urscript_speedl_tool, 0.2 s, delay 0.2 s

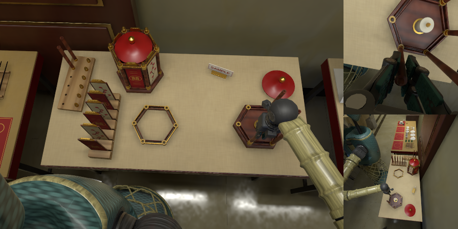R 341 1037 302, 0 100 1, 99 0 -12, 13. Base. Camera 1252, -1 94 34, 100 1 0

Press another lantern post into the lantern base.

speedl(in_tool([0.000, 0.002, 0.005, 0.00, 0.00, 0.00]), a=5)
rq_move(255)
set_base([0.000, 0.000, 0.00])
